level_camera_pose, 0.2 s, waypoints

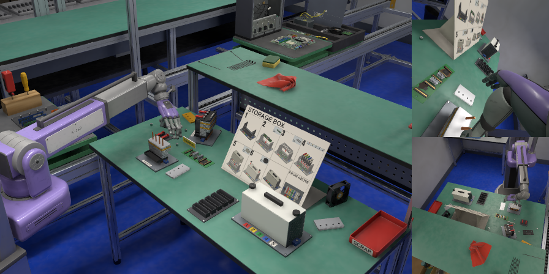R -151 1001 1712, -12 99 -9, 65 1 -76, 93, tips 15 -16 118, 21 110 116, 4 111 120, -12 112 116, -29 108 94. Base. Camera 1165, 0 52 86, 100 0 0
R462750678488599491565501424093t500500500i500500500m500500500r500500500l500500500 B500500500

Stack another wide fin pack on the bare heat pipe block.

Ri501500500l500501500 B503454500
